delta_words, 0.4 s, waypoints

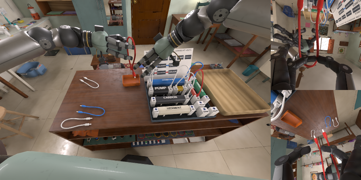R 48 293 413, -63 76 15, -39 -14 -91, 25, tips 0 -22 129, 23 103 129, 0 20 130, -23 103 129. L -32 209 435, 98 17 13, -14 1 99, 0, tips 0 12 129, 23 -77 145, 0 -5 131, -23 -78 145. Base. Head 6 50. Camera 1476, 0 77 63, 100 0 0

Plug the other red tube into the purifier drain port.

R down 1 away 2 close 1t500500500i500500500m500500501r500500500 L down 1 away 2 tipaway 0t500491495i500500500m500514490r500499499 B500500500
